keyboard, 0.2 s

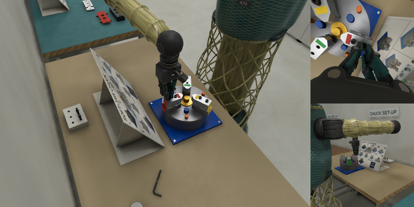R 51 667 625, 0 100 -1, -87 0 -49, 11. Base. Camera 832, 1 76 65, 100 -1 0

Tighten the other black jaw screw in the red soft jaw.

> d3 w1 e11 x11
